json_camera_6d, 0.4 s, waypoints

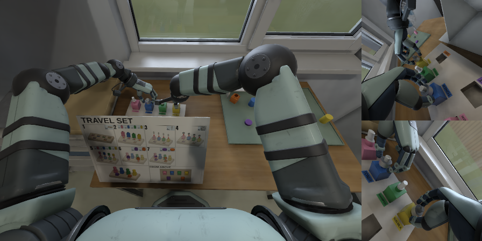R -24 -83 699, -2 54 84, -6 -84 54, 30, tips 12 18 105, 20 61 106, 5 60 105, -8 36 47. L -159 -97 709, 2 59 81, -100 6 -3, 30, tips 13 -17 105, 21 -60 106, 5 -60 105, -8 -35 48. Base. Head 0 57. Camera 1400, 0 -54 -84
{"right": {"position": [-0.024, -0.083, 0.699], "rotation": [-0.998, 0.042, -0.048, -0.062, -0.839, 0.541], "gripper": 0.030, "thumb": [0.012, 0.018, 0.105], "index": [0.020, 0.061, 0.106], "middle": [0.005, 0.060, 0.105], "ring": [-0.008, 0.036, 0.047]}, "left": {"position": [-0.159, -0.097, 0.709], "rotation": [0.065, 0.808, -0.586, -0.998, 0.061, -0.026], "gripper": 0.030, "thumb": [0.013, -0.017, 0.105], "index": [0.021, -0.060, 0.106], "middle": [0.005, -0.060, 0.105], "ring": [-0.008, -0.035, 0.048]}, "base": [0.000, 0.000, 0.000], "head": [0.000, 1.000]}

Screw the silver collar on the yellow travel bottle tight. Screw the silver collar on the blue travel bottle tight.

{"right": {"position": [-0.024, -0.083, 0.699], "rotation": [-0.998, 0.043, -0.048, -0.062, -0.839, 0.541], "gripper": 0.035, "thumb": [0.013, 0.015, 0.105], "index": [0.020, 0.063, 0.106], "middle": [0.005, 0.063, 0.105], "ring": [-0.008, 0.034, 0.055]}, "left": {"position": [-0.158, -0.096, 0.708], "rotation": [0.066, 0.808, -0.586, -0.998, 0.062, -0.026], "gripper": 0.035, "thumb": [0.013, -0.015, 0.105], "index": [0.020, -0.063, 0.106], "middle": [0.005, -0.064, 0.105], "ring": [-0.008, -0.034, 0.054]}, "base": [0.000, 0.000, 0.000], "head": [-0.001, 1.000]}
